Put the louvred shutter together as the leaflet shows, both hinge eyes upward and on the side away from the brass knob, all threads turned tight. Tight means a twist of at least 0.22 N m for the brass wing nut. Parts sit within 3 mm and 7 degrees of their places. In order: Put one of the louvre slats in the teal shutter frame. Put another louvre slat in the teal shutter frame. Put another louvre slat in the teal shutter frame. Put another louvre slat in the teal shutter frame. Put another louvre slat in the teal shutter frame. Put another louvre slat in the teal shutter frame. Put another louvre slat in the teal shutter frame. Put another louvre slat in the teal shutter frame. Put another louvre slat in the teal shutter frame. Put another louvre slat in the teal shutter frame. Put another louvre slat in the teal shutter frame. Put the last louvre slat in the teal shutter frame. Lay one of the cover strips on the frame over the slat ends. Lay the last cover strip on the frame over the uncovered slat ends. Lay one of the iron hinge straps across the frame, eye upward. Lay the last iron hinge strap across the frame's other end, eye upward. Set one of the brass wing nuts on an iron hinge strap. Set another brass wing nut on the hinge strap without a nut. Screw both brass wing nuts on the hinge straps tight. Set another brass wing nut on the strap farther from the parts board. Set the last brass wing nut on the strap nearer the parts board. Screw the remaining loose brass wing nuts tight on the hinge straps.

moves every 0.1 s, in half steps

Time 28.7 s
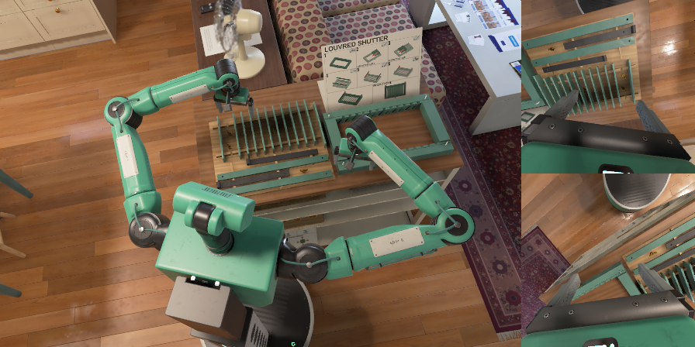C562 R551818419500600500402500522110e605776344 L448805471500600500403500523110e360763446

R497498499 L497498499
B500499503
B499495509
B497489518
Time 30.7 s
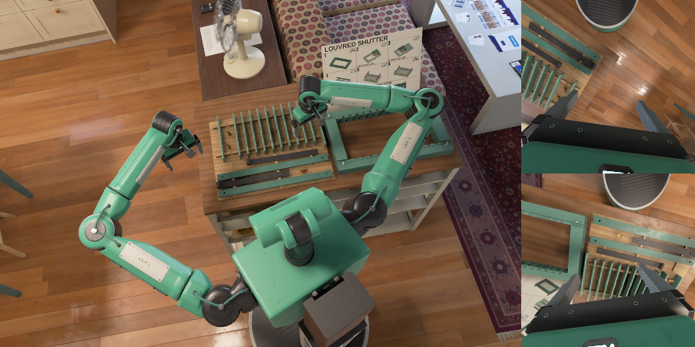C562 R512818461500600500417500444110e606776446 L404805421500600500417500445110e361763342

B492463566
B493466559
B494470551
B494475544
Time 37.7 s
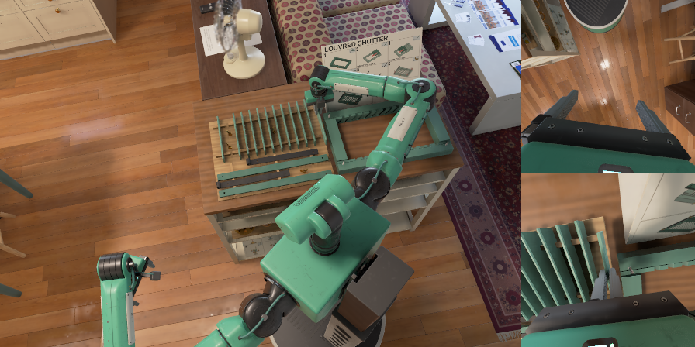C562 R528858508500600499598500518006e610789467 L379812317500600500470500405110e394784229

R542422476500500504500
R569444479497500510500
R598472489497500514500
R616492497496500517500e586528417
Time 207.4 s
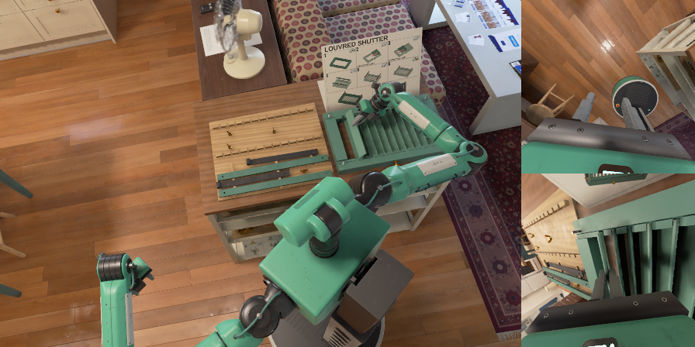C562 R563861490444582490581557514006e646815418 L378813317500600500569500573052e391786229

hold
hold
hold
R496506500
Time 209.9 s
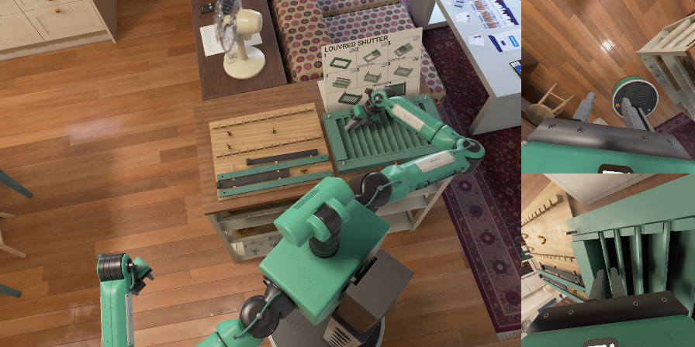C562 R559867489445583490581556515014e645814420 L378813317500600500569500573052e391786229

R507448478507480495500e502500495
R475462456512466491500e498490511
R449476438517454487500e492480529
R433484429520446486500e486474542
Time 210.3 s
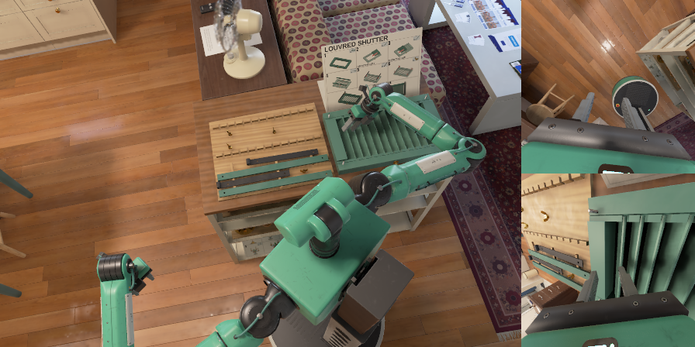C562 R555858481453587486578549538039e645813422 L379813317500600500569500573052e391786229

R425488426520442486500e482468554
R424488422520442486500e471464566
R424488424520442486500e462460576
R425488426522442485500e449452587
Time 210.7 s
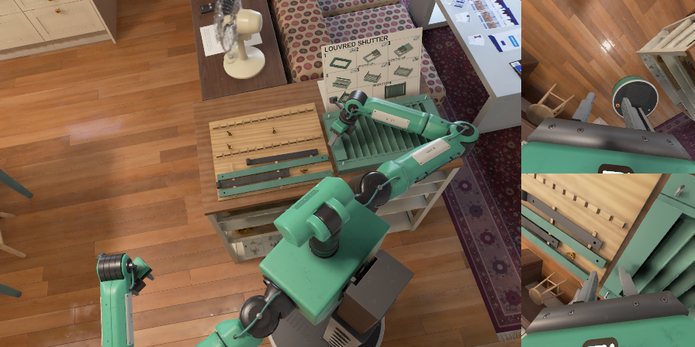C562 R538856465470594483558533574039e639805435 L378813317500600500569500573052e391786229

R425486426522442485500e434444597
R425486426520442486500
R424486428520442486500
R425488430520442486500
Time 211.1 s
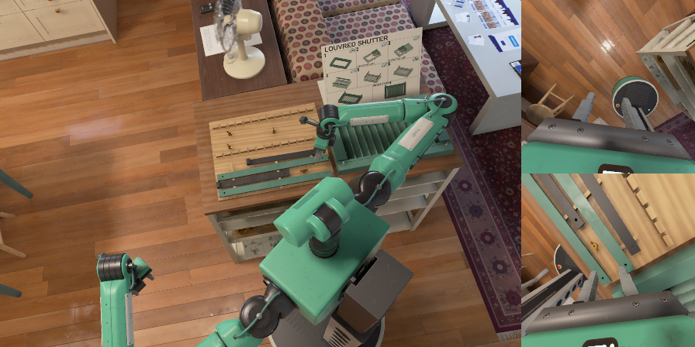C562 R521854450487599489523514596039e622792457 L378813317500600500569500573052e391786229

R428490433520444486500e353418598
R433494440517450487500
R448502453514462491500
R469512469509476495500
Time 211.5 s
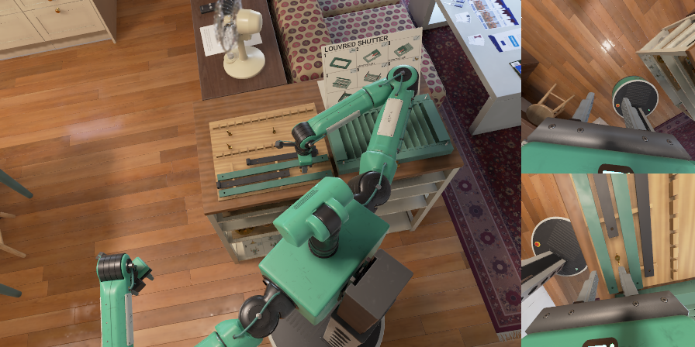C562 R507853437499600500488500599039e591777474 L378813317500600500569500573052e392786229

R488512485504488499500
hold
R502502499
hold
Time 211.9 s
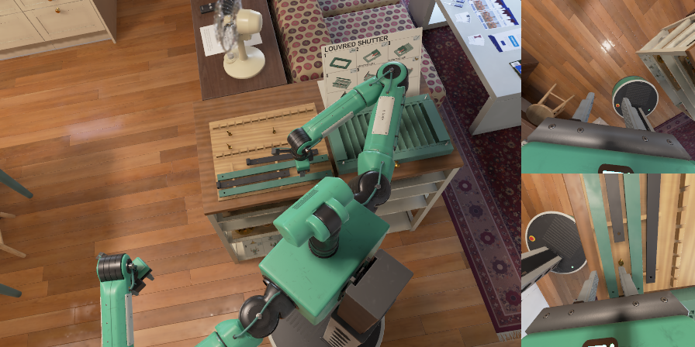C562 R505855435500600501482499598039e586776475 L379813317500600500569500573052e392786229

hold
hold
hold
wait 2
R503498501
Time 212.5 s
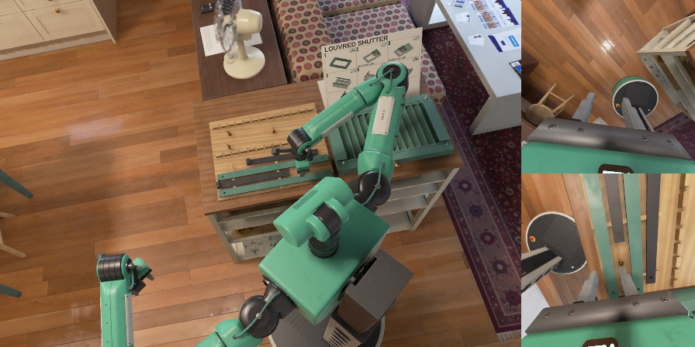C562 R505855435500600501482499598039e586776475 L378813317500600500569500573052e392786229

hold
hold
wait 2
R499500498 B500500498
R495500498500498500500 B500500496
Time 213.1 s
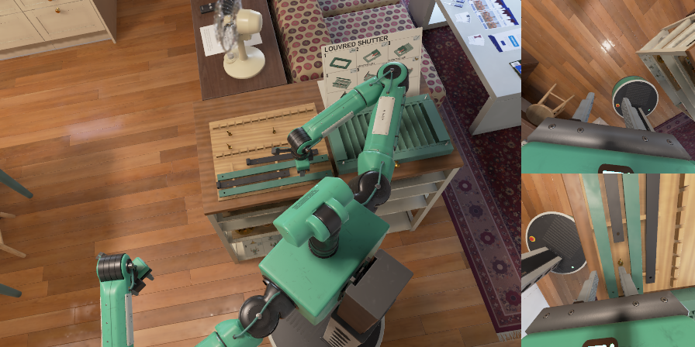C562 R505855436500600501483499598039e586776475 L378813317500600500569500573052e391786229

R490498497 B500499493
R486498497500496500500 B500499491
R483500496500496500500 B500499489
R478500493500494500500 B499499487
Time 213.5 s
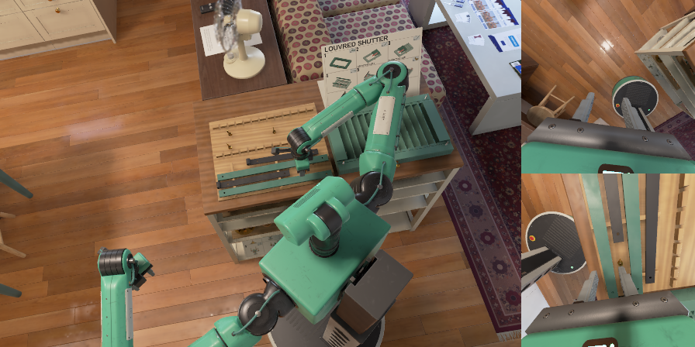C562 R505855436500600501483499598039e585775475 L378813321500600500571500571052e389786233

R476498492500494500500 B499498485
R474498493500494500500 B500498483
R471498492501494502500e456484508 B500498482
R467500491501492502500 B499498480
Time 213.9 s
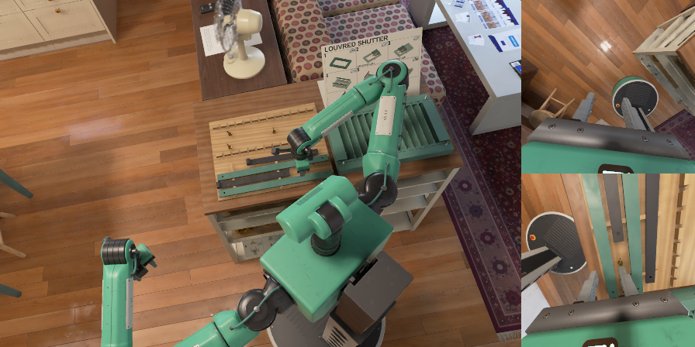C562 R505855436500600501483499599039e585773475 L379813329500600500574500567052e386786240

R466498489500490500500 B499498479
R466498489500490500500 B500498478
R462498491500492500500 B500498477
R462500491500492500500 B499498476
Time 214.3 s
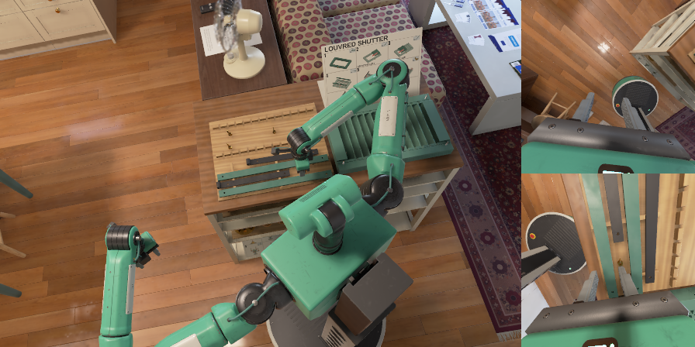C562 R505855436500600501483499598039e585771474 L381813339500600500578500562052e381786250

R462500489500490500500 B499498476
R461498487501490502500 B500498475
R461498487499490503500e448494504 B500498476
R460500489498490501500e451490506 B499497476
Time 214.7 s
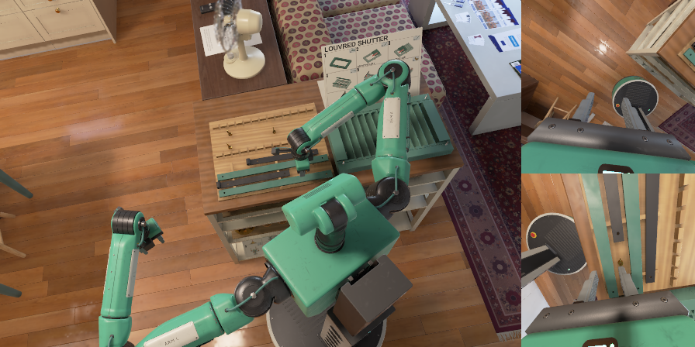C562 R505855436500600501483499598039e585770472 L383813350500600500583500556052e377786261

R462498491500490500500 B499497476
R464498490501492502500 B499498477
R466498489501492502500 B500498478
R466498489500492500500 B500498479
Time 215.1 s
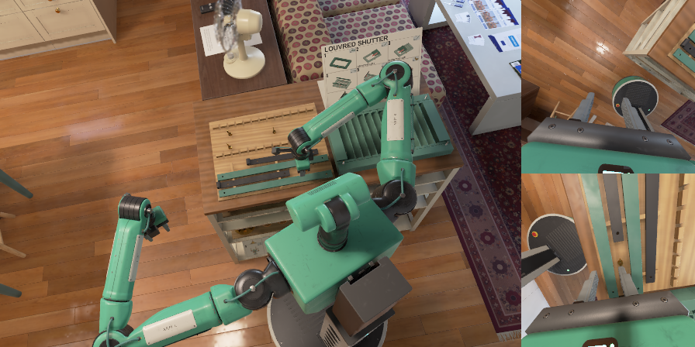C562 R505855436500600501483499599039e587769469 L386813360500600500586500551052e374786272

R469498490500492500500 B500498480
R471500492500492500500 B499498482
R474498493500494500500 B499498483
R478498493500494500500 B499499485
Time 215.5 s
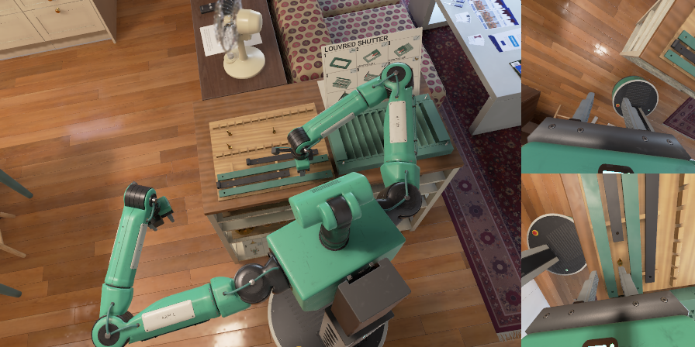C562 R505855436500600501483499599039e587769467 L389813368500600500589500546052e373786281

R482498492501494502500 B500499487
R485500495 B500499490
R488500496500498500500 B500499492
R492498496500498500500 B500500494
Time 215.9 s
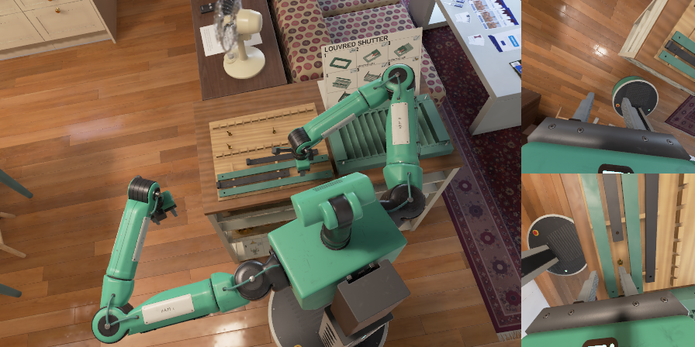C562 R505855436500600501483499599039e588769466 L391813372500600500590500543052e372786286

R495498498 B500500495
hold
hold
hold
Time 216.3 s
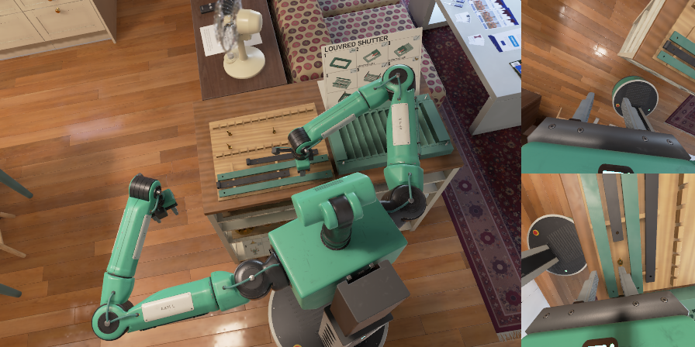C562 R505855436500600501484499599039e588769466 L391813374500600500591500542052e371786287

R501514497
R499534496
R498554494
R498564494498500501500
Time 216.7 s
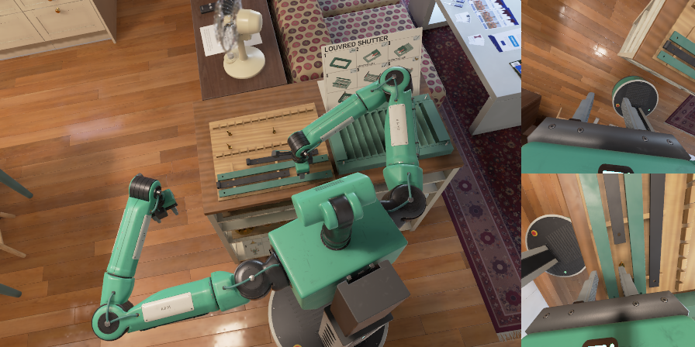C562 R505860435500600501483499599039e586773466 L391813374500600500591500542052e371786287

R499558496
R500546496
R501532497
R502524499e487510500
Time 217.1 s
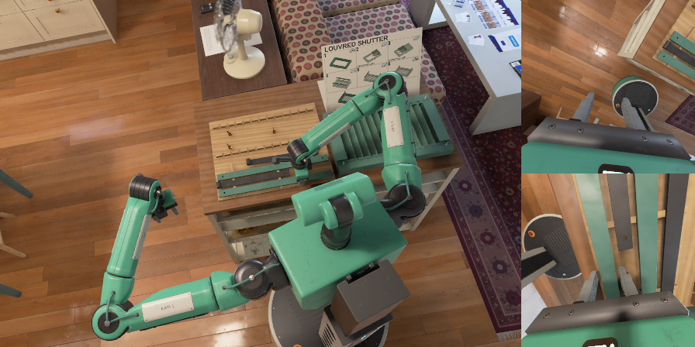C562 R504872435500600500483500599039e583780468 L391813374500600500591500542052e371786287

R502512499e494502500
hold
hold
R502496499500500500461
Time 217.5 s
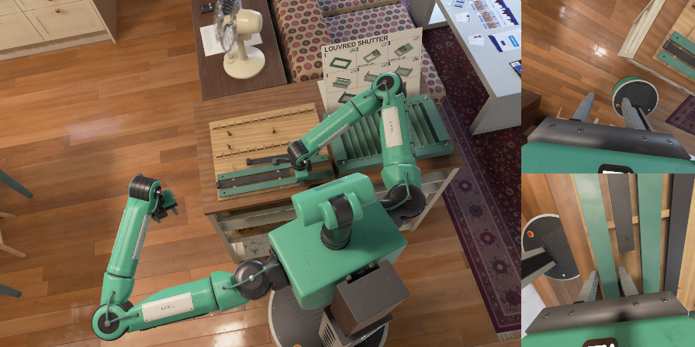C562 R504874435500600500483500599039e583780468 L391813374500600500591500542052e371786287

R502498499
hold
hold
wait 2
R504482499
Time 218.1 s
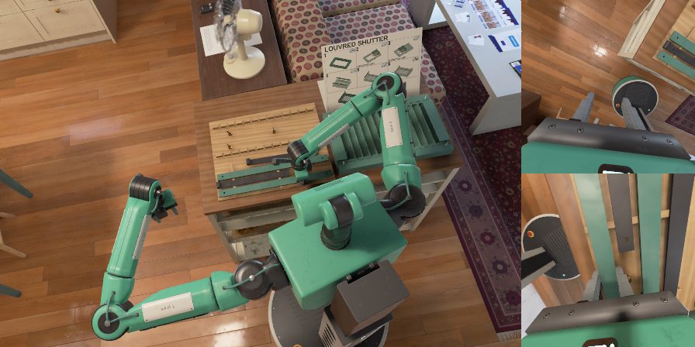C562 R504874435500600500483500599029e582780468 L391813374500600500591500542052e371786287

R504460500
R505432502
R512416504
R532424516
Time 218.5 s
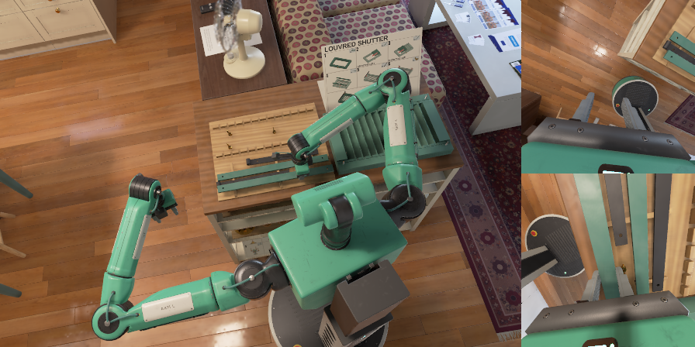C562 R505861435500600500484499599029e587773466 L391813374500600500591500542052e371786287

R555448533500498500500e574470485
R578474550e597486481
R595490560e614504474
R603498564e618512467
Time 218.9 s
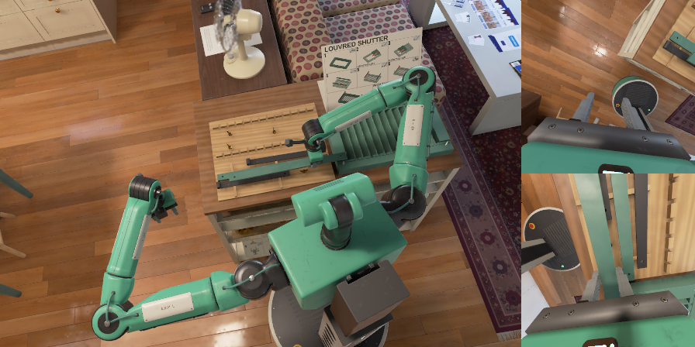C562 R517854443500600500483500598029e607770462 L391813374500600500591500542052e371786287

R603498564
R601498565
R604498566
R602498567e589518447
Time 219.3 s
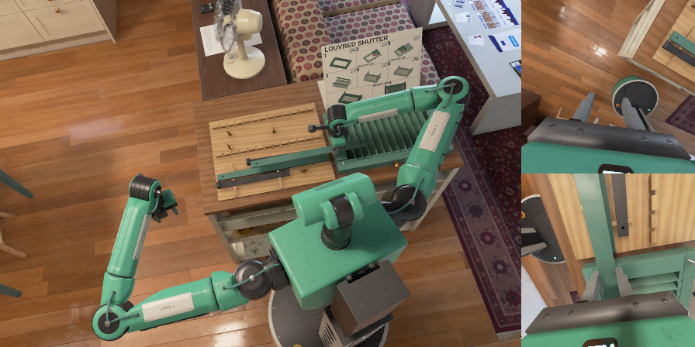C562 R539854458500600500482500598029e632774452 L391813374500600500591500542052e371786287

R602498567e582518446
R601498565501500497500e572518447
R601498565
R602498567
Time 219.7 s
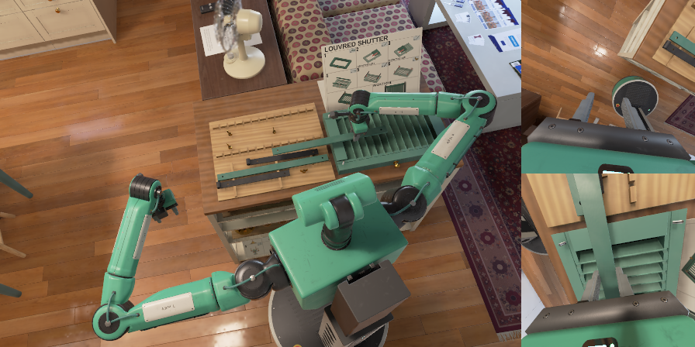C562 R564854474501600501482500598029e648779440 L391813374500600500591500542052e371786287

R602496568
R602498567
R602498567e529512468
R602498567
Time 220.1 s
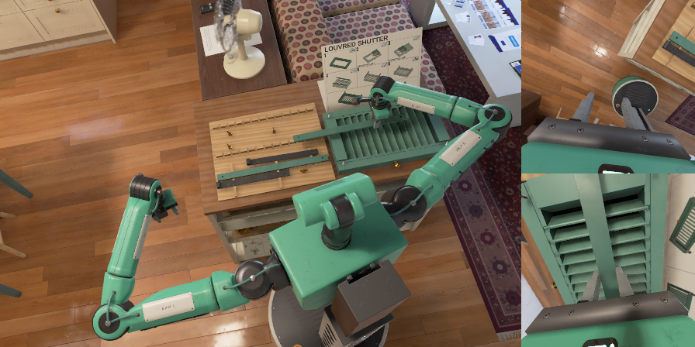C562 R586854488502600501482500598029e658783431 L392813374500600500591500542052e371786288

R602496567
R599498565501500497500
R599498565
R588502557
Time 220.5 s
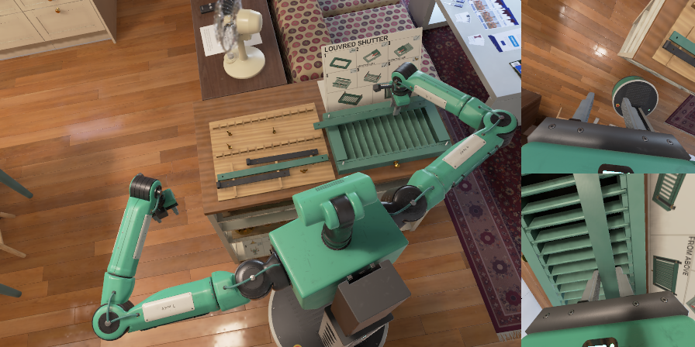C562 R605854501502600500482500598029e661785427 L392813374500600500591500542052e371786287

R571508548
R545514530
R520516514
R506510504
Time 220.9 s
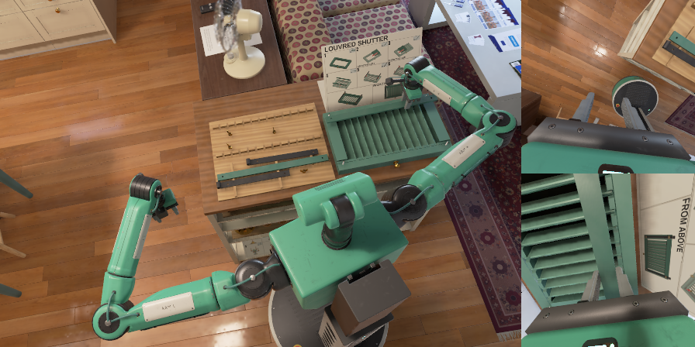C562 R619857510503600501482500598029e660786428 L392813374500600500591500542052e371786287

hold
hold
hold
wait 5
R499498496
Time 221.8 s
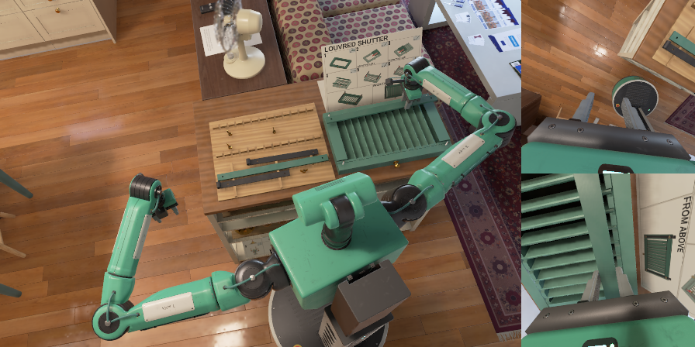C562 R619858510503600501482500598029e660786428 L392813374500600500591500542052e371786287

hold
R499496496
hold
hold
R501498497
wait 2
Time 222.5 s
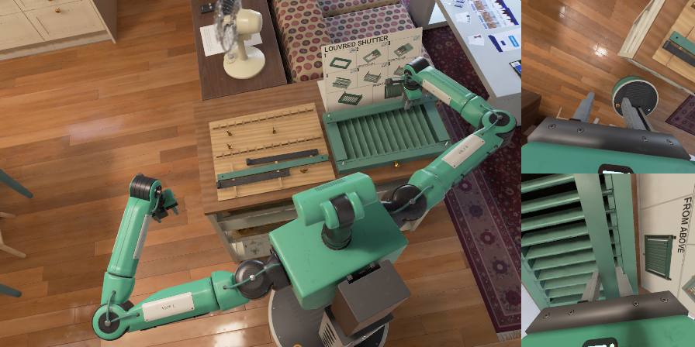C562 R619857510503600501482500598029e660786428 L392813374500600500591500542052e371786287

hold
R498498507e491490510
R499500520e482486522
R497502533
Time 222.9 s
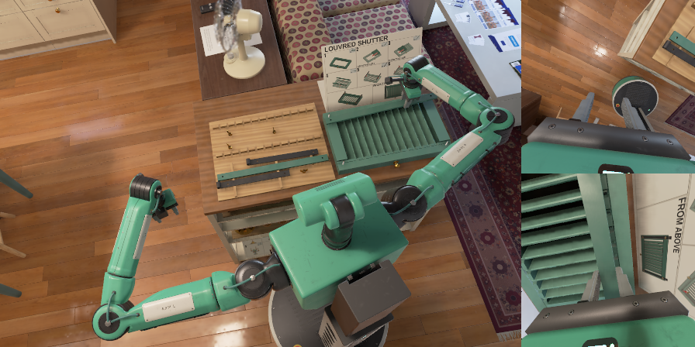C562 R618858513503600501482500598029e659785430 L392813374500600500591500542052e371786287

R497504537
R496502529
R499500520
R501504508
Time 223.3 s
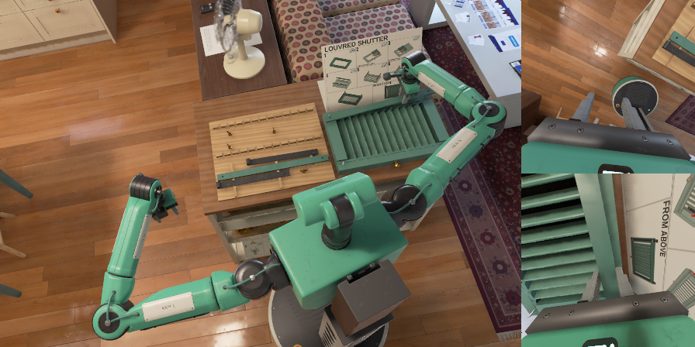C562 R618859519503600500480500598029e655783435 L392813374500600500591500542052e371786288

R503506503
R503506501
R501506502
R500504504
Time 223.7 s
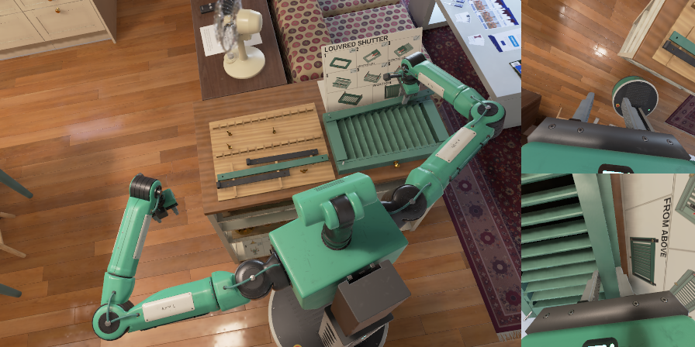C562 R618861519503600501481500598030e654784435 L392813374500600500591500542052e371786287

R498502507
R497500510
R496500508
R496500501
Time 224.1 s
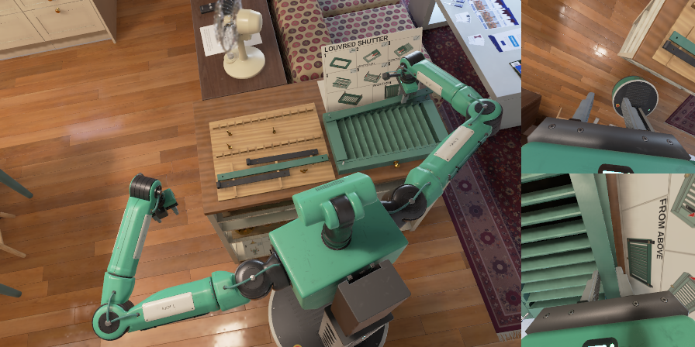C562 R618861521503600501480500598030e652783437 L392813374500600500591500542052e371786288

R497500493
R500500487
R501500487
R502502495
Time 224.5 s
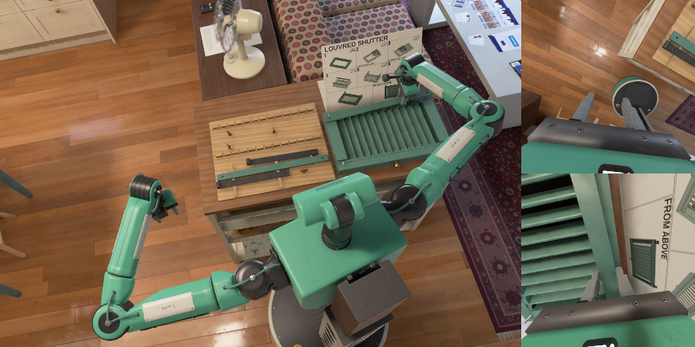C562 R617862519503600501482500598030e654784436 L392813374500600500591500542052e371786287

R501502504
R502502506
R503502503502504499500
R502502499
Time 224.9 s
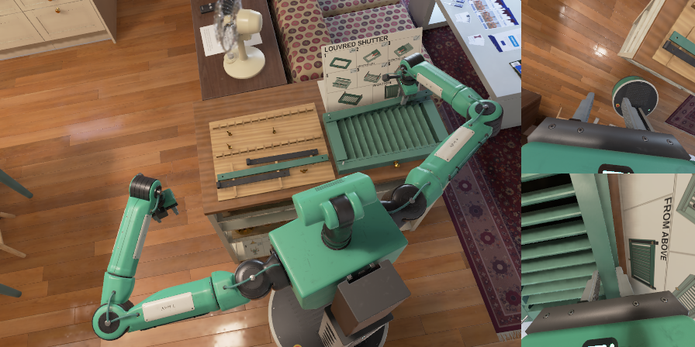C562 R618863520503600501481500598030e653784437 L391813374500600500591500542052e371786287

R501504497501506502500
R501504497
R502504495
R502506493
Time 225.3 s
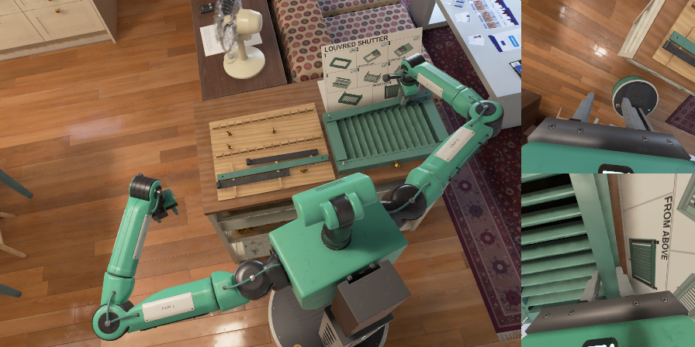C562 R618863520502600501482499598030e653784436 L391813374500600500591500542052e371786287

hold
R500508496500502500500
R499510498
hold
R500512500
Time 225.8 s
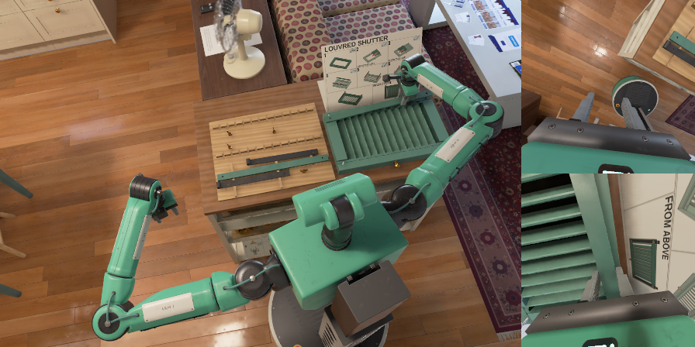C562 R618863520502600501482499598030e653784436 L391813374500600500591500542052e371786288

R502520499499502503500
R501526497
R502530499499504503500
R502528499499504503500
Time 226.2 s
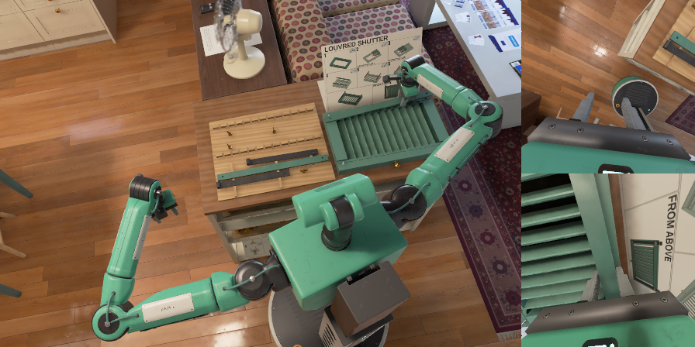C562 R617865519500600501482499598031e653785437 L391813374500600500591500542052e371786288

R502522499
hold
hold
R502514499500502500500
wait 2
R502504499
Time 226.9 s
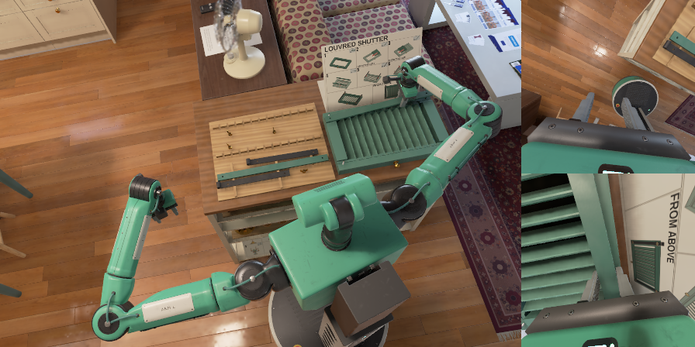C562 R617866519500600501482499598030e653785437 L391813374500600500591500542052e371786288

R502492499
R502478499
R501464497
R501464497
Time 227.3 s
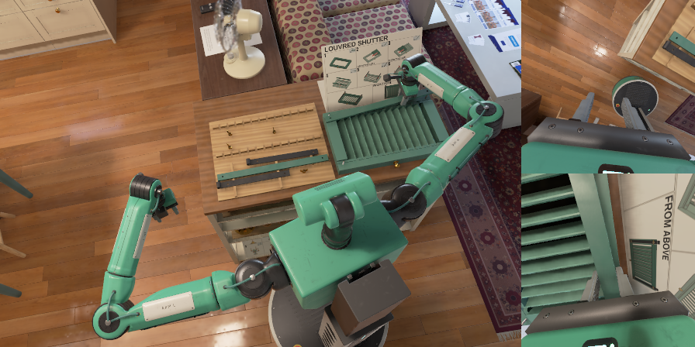C562 R618863520500600501482499598030e654785436 L392813374500600500591500542052e371786288

R499472498
hold
R500494500
hold
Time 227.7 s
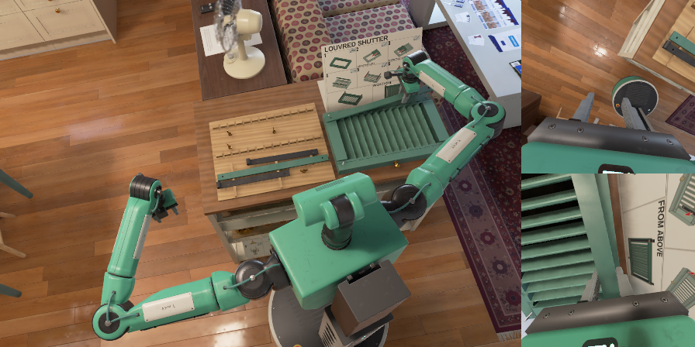C562 R618859520500600500481500598030e654784435 L392813374500600500591500542052e371786288

hold
hold
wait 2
R501500487502504499500
R505502473501506497500e513498484
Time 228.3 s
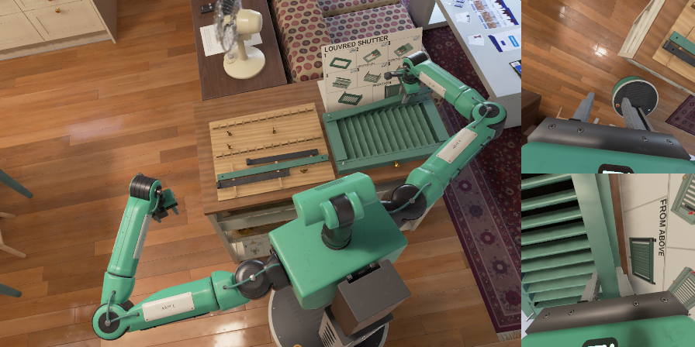C562 R618860518501600501483499598030e655784435 L391813374500600500591500542052e371786288

R507504461502504495500
R507506457502504493500
R508508459500502494500
R506504470
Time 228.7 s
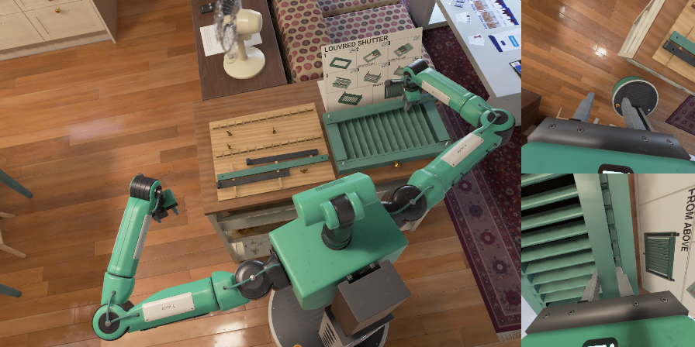C562 R620861510504600502485499599029e660786429 L392813374500600500591500542052e371786287

R503502484499498496500
R500500496501498497500
hold
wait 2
R501498497499500498500
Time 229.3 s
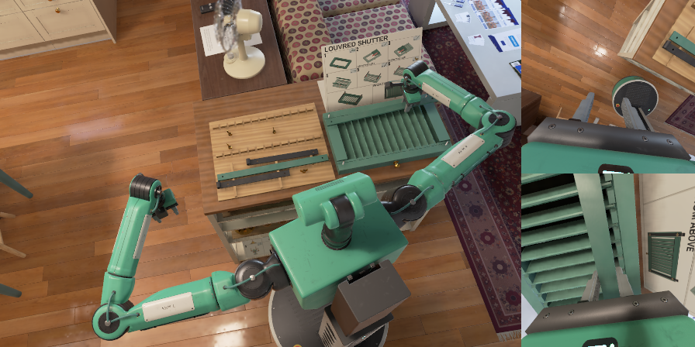C562 R620861509505600502484499599029e661786428 L392813374500600500591500542052e371786288

hold
hold
R499494498500498504500
R499492496497496510500
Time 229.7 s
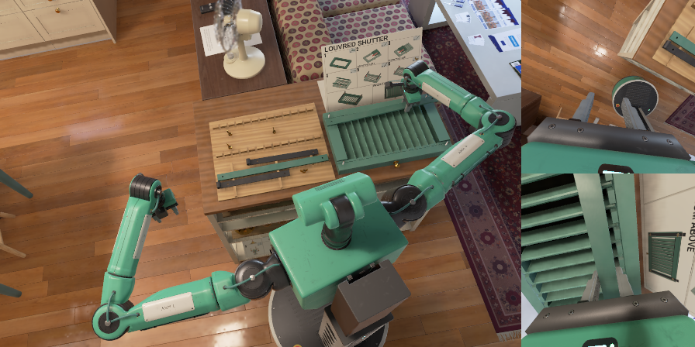C562 R620861509504600501484499599029e661786428 L392813374500600500591500542052e371786288

R499492496497496510500
R499496498
hold
hold
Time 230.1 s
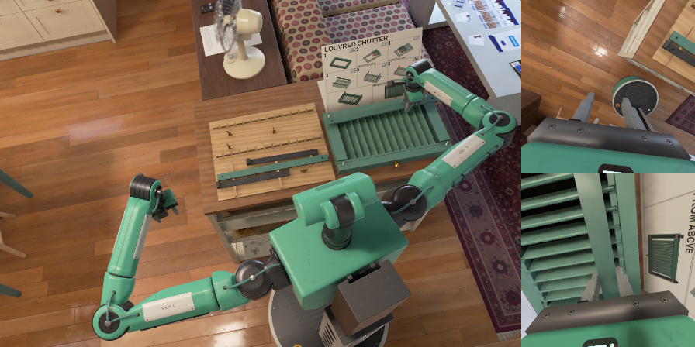C562 R619861509500600500482500598029e661786427 L392813374500600500591500542052e371786287

hold
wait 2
R499498509
R495498521
R491498533
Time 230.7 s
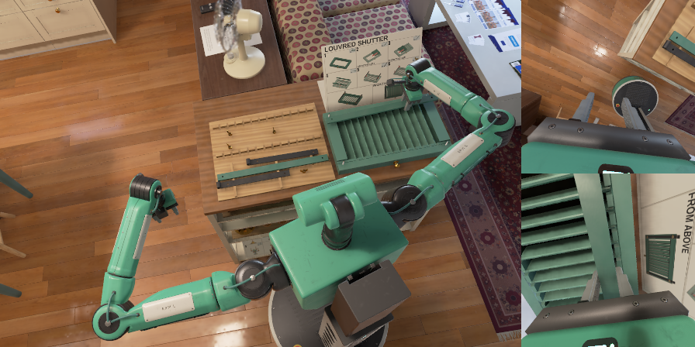C562 R619861511500600500482500598029e659786429 L392813374500600500591500542052e371786287

R491500540
R496498534
R497498520
R499500509
